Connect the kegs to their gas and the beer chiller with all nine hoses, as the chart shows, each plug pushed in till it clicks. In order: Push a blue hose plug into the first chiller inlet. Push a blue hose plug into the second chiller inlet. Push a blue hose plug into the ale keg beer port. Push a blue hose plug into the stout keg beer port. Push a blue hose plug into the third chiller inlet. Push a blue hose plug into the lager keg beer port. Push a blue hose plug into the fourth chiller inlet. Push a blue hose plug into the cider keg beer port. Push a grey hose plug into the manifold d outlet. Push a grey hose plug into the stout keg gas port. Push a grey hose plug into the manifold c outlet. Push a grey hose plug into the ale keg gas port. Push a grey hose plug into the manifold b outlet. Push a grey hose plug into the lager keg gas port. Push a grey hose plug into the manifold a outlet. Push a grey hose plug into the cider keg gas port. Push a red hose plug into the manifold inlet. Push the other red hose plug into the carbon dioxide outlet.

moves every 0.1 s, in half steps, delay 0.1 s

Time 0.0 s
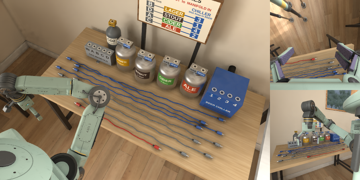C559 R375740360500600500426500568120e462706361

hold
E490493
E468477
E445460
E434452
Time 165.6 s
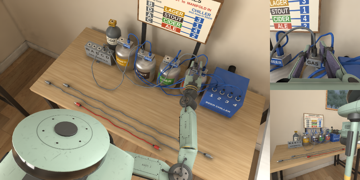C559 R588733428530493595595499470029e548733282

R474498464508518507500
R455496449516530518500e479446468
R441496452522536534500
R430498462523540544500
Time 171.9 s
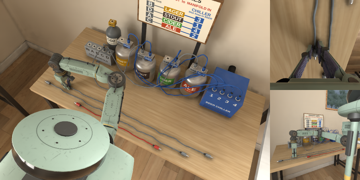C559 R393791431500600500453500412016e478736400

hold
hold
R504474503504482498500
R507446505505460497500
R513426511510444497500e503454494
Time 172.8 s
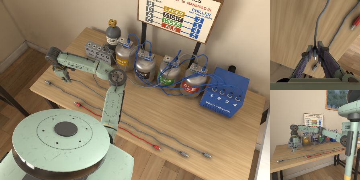C559 R398773435502599512507512401016e482725397

R545454542527434483500
R550460548534438480500
R554468555540442477500
R557472561544446472500e553470472
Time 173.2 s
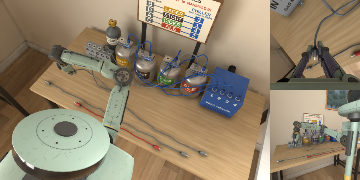C559 R406765443504595531547526416016e489720395

R559476564548452466500
R558480567551462464500
R560484570554470460500e539496480
R556488572555480458500e525510491
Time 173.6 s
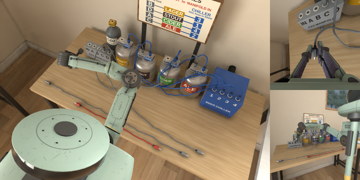C559 R418760456508578562578534448016e499715389

R555492575555488455500
R555494575556496452500
R552494574555504451500e481514515
R548494574551508451500e468532526
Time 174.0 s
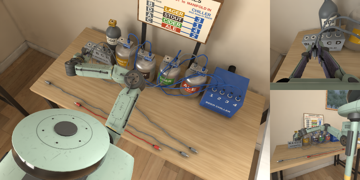C559 R430758471519544587592522468016e502715388

R542498571544510454500
R537500566535510464500
R528500558525508475500
R517502536514504488500
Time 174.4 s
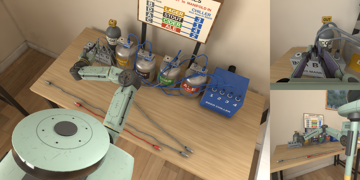C559 R439757488534504594594501466016e493722393

R507502514
hold
hold
hold
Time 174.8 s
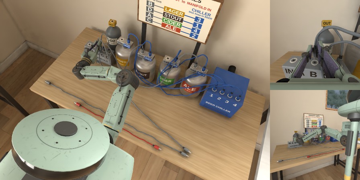C559 R441757491535499594594499465016e493723394

hold
hold
R500506500
R497514499502500499500
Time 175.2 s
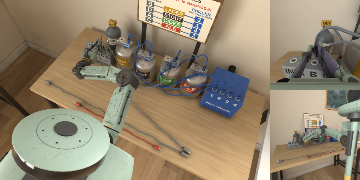C559 R441757491535499594594500465016e493723394

R497516499
R500514500
R502514499
R500520500498502501500
